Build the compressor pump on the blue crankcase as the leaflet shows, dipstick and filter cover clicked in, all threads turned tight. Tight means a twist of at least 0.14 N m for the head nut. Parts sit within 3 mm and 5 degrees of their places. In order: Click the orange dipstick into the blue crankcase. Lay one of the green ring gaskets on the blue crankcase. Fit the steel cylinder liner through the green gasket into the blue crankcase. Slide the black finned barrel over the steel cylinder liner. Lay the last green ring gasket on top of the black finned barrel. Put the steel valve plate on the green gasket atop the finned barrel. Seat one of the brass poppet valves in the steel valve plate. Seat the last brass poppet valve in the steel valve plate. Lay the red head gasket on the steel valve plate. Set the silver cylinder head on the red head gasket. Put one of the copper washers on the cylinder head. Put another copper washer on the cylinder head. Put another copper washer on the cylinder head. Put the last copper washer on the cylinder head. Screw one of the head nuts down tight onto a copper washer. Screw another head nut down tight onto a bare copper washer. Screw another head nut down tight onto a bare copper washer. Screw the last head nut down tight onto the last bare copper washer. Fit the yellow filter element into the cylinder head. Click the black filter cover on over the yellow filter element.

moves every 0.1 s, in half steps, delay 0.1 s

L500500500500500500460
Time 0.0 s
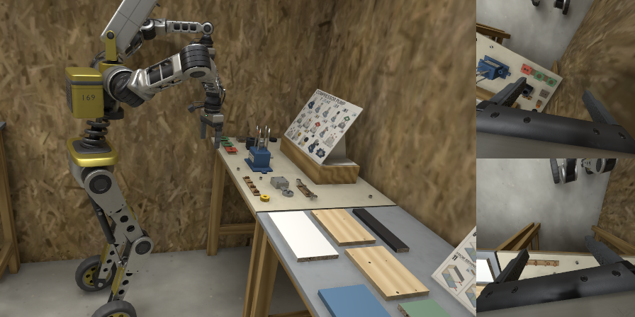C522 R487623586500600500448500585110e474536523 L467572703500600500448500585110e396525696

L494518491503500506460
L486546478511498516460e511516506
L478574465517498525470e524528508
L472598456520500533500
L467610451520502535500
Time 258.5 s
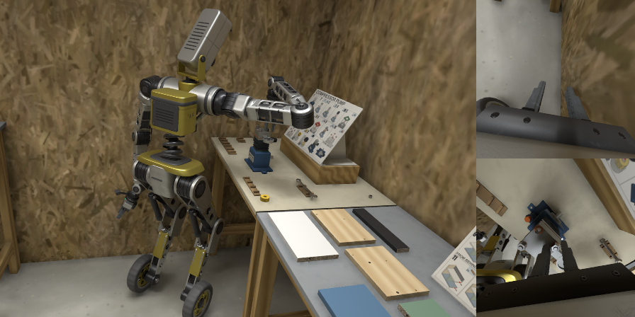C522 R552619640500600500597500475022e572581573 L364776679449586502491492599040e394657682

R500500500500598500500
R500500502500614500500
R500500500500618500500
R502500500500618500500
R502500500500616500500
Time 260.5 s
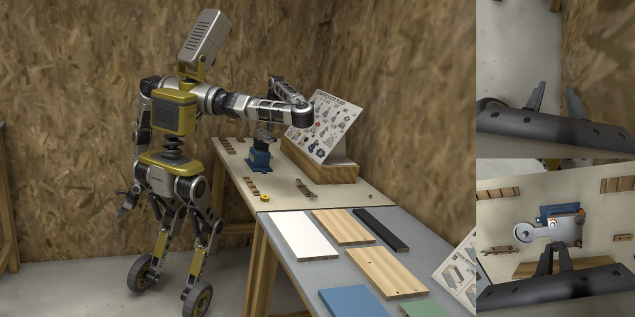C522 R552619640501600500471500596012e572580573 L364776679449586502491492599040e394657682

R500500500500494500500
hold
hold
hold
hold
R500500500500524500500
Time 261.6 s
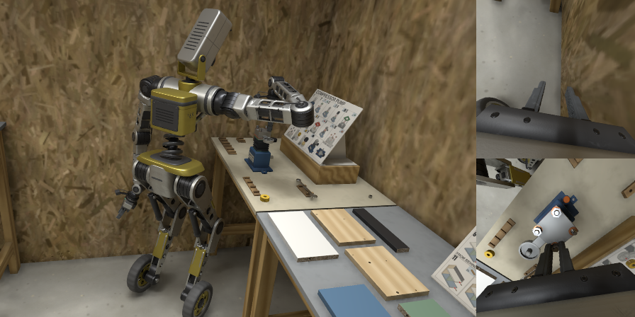C522 R552619640500600500530500595013e572579572 L364776679449586502491492599040e394657682

R500500500500504500500
hold
R500500500500502500513
hold
R500496500
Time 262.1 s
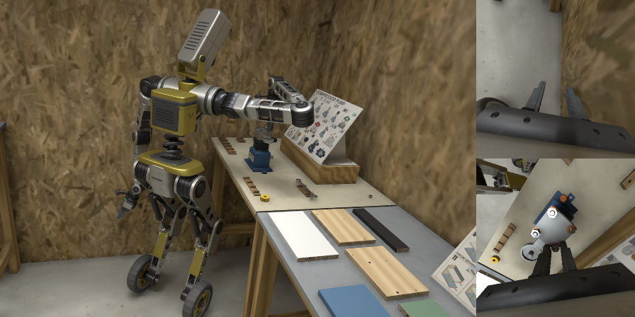C522 R552619640500600500535500594026e572580573 L364776679449586502491492599040e394657682

R500482500500500502500
R498466500503498506500
R496458501505498515500
R494456501508498523500
R494466503508498521500
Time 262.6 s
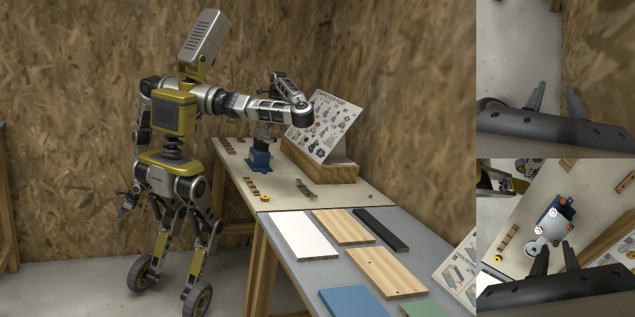C522 R552612640494600502535500594026e572580573 L364776679449586502491492599040e394657682

R496478503505500517500
R498488502
hold
hold
hold
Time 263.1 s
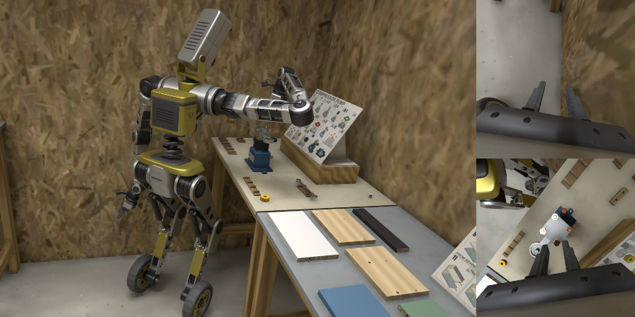C522 R551607641482598506535500594026e571578570 L364776679449586502491492599040e394657682

B500500502
B500500510
B500500521
B500500532
B500500542
L500500498 B500500551
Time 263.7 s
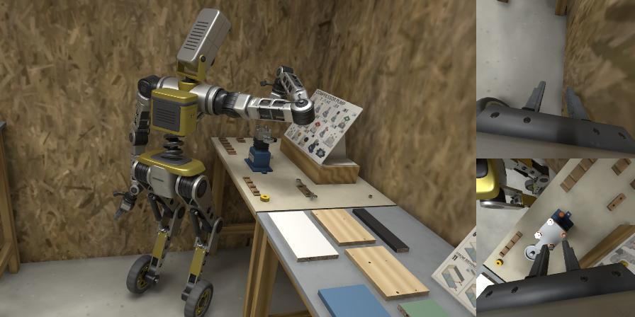C522 R550607646482598505529500596026e574578577 L361776674449586499485492599040e391657679

B500500558
R498500502 B500500565
B500500570
B500500574
L500500498 B500500576
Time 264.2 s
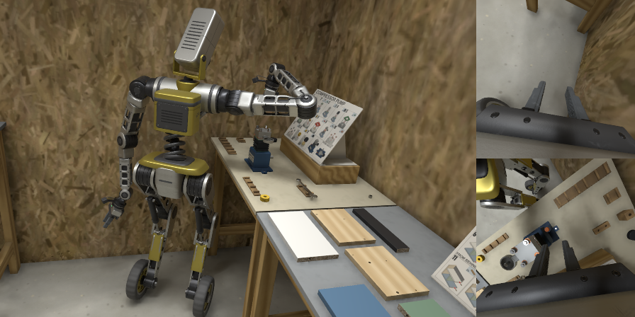C522 R542607668481598501506501600026e582578607 L352776651450586487463492592040e380657662

B500500577
B500500575
B500500573
R500500500500500502500 B500500569
B500500563
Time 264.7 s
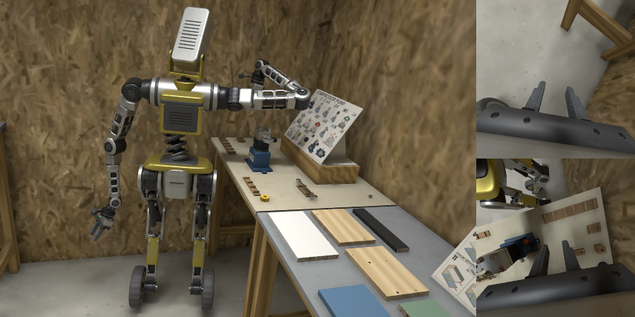C522 R528607690482598496479501598026e582578645 L349776623455586475440492579040e373657640

L498500502 B500500556
B500500548
B500500539
R502500500 B500500529
B500500519
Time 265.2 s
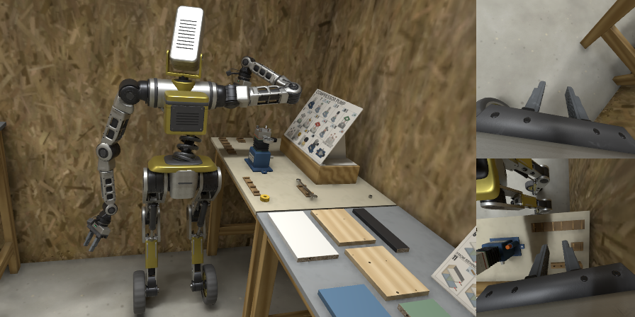C522 R511607706482598491457500590026e575578670 L352776599462586465423492563040e371657623

hold
R502500498 L500500502 B494500495
B484500483
B472501472
L500500500 B461501461
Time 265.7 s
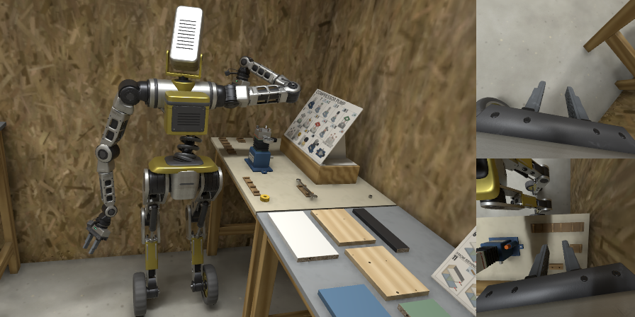C522 R511607703482598491456501590026e576577668 L354776596463586465422492562040e373657619

B451502452
B444503445
R502500498 L500500500 B440503439
L500500502 B438504437
B438504437
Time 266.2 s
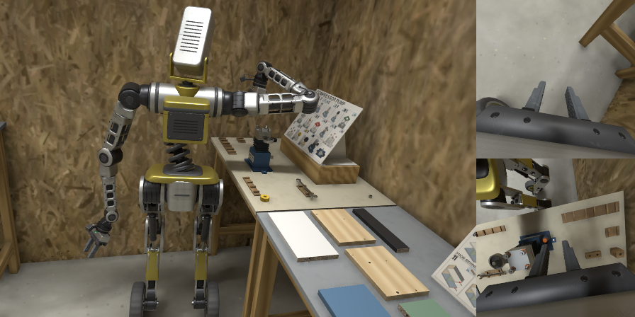C522 R531607664481598495474500597026e588577616 L356776588457586472435492576040e379657608

B440504439
B444503443
B451502451
B461501460
R498500502 B471501470
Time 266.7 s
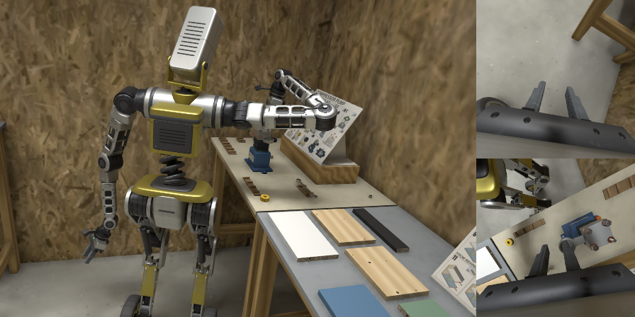C522 R545607613480598499497500600026e589577555 L357776580452586483454492589040e384657594

B482501482
L500500498 B493500493
R499500504
hold
hold
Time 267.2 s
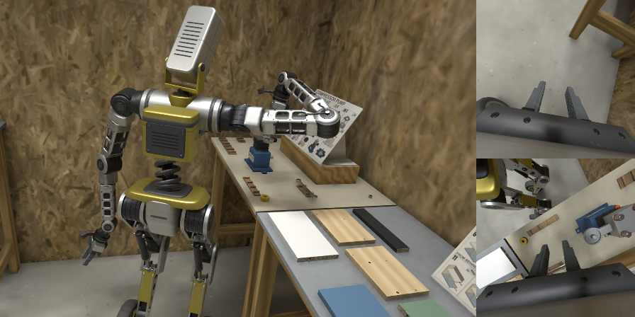C522 R546607600480598500503500600026e587577539 L357776577451586486460492591040e384657590

hold
hold
R506500499500496500500
R532496494500480502500
R563490491501458504500
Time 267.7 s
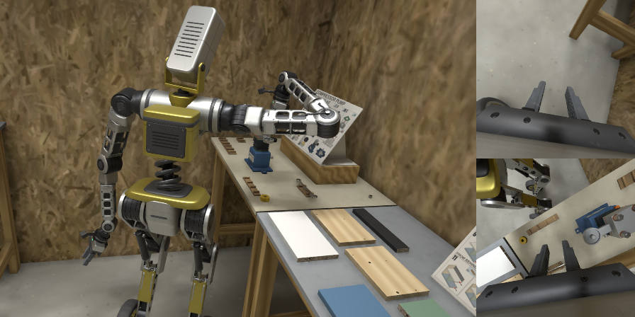C522 R547607600480598500499500600026e587577539 L357776577451586486460492591040e384657590

R595484485499438504500
R615484482499426504500
R613488482499428504500e500496500
R600492482496434503500e494468503
R599496485496436501500e489446504
